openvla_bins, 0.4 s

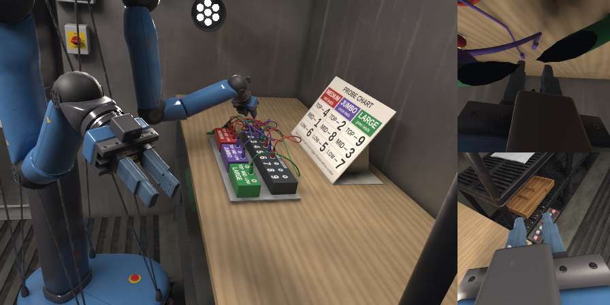R -97 53 488, 67 66 -35, -65 28 -71, 27. L 92 -164 1470, 28 36 89, -88 -29 39, 26. Base. Camera 581, 10 -89 -44

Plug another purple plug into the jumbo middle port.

128 128 128 128 128 128 73 136 130 148 133 132 127 72 128 128 128
